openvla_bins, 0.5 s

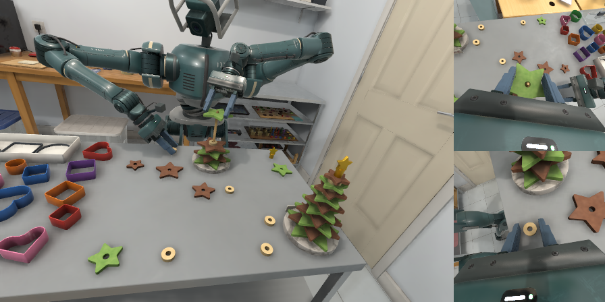R -193 -12 745, 60 69 41, 2 50 -87, 37. L -31 -119 620, -34 91 -25, -93 -29 21, 54. Base. Camera 1205, 15 -85 -50

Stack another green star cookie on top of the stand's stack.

128 128 128 128 128 128 69 119 178 157 128 128 128 119 128 128 128
